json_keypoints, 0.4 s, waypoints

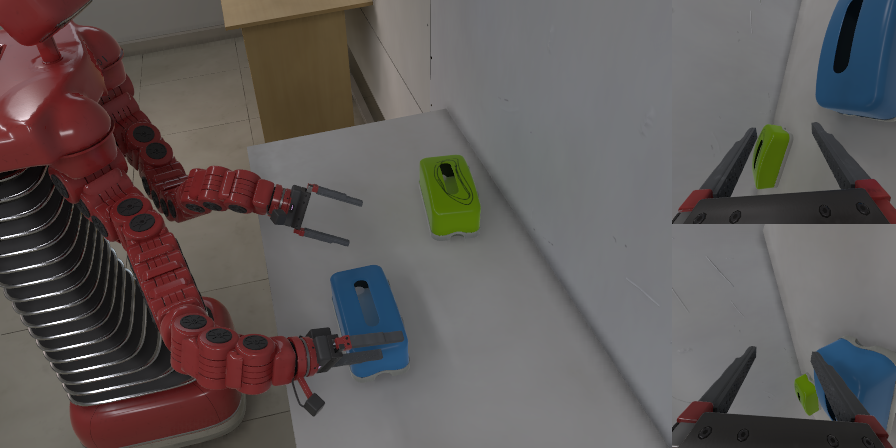R 619 -685 158, 94 14 -32, -35 35 -87, 80. L 630 -353 159, 89 -26 -38, -45 -31 -84, 80. Camera 486 -1340 1033, 9 75 -66, 98 -20 -10
{"right": {"points": [506.3, -702.4, 196.1, 636.1, -702.9, 201.5, 601.4, -667.9, 114.5]}, "left": {"points": [523.0, -322.7, 204.6, 607.1, -369.1, 116.9, 652.1, -337.7, 200.5]}}

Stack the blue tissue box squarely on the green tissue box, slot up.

{"right": {"points": [506.1, -704.9, 153.9, 636.0, -705.3, 159.3, 601.3, -670.3, 72.3]}, "left": {"points": [523.0, -323.7, 162.9, 607.1, -370.0, 75.3, 652.1, -338.6, 158.9]}}
